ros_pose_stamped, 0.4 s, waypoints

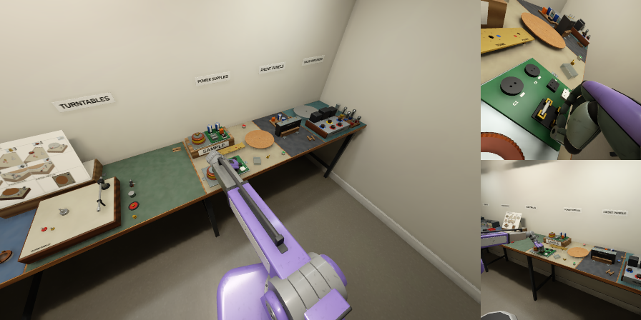R 715 89 28, 1 -3 -100, 32 -95 3, 0, tips 18 37 101, 20 56 101, 6 36 86, -8 31 77, -18 32 70. Base. Camera 36 158 836, 69 -12 -72, -17 -99 0
pose: {position: {x: 0.7151, y: 0.0886, z: 0.0279}, orientation: {x: 0.987, y: 0.161, z: 0.003, w: 0.014}}
gripper: {position: 0.0000}
thumb: {thumb_x: 0.0180, thumb_y: 0.0375, thumb_z: 0.1010}
index: {index_x: 0.0195, index_y: 0.0557, index_z: 0.1012}
middle: {middle_x: 0.0063, middle_y: 0.0356, middle_z: 0.0856}
ring: {ring_x: -0.0083, ring_y: 0.0310, ring_z: 0.0772}
little: {little_x: -0.0182, little_y: 0.0321, little_z: 0.0696}
base: {forward: 0.0000, left: 0.0000, turn_left: 0.000}

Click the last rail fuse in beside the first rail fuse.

pose: {position: {x: 0.7147, y: 0.0885, z: 0.0160}, orientation: {x: 0.987, y: 0.161, z: 0.003, w: 0.014}}
gripper: {position: 0.0024}
thumb: {thumb_x: 0.0167, thumb_y: 0.0324, thumb_z: 0.1052}
index: {index_x: 0.0175, index_y: 0.0643, index_z: 0.1057}
middle: {middle_x: 0.0062, middle_y: 0.0371, middle_z: 0.0869}
ring: {ring_x: -0.0093, ring_y: 0.0309, ring_z: 0.0782}
little: {little_x: -0.0177, little_y: 0.0322, little_z: 0.0697}
base: {forward: -0.0001, left: -0.0002, turn_left: 0.000}
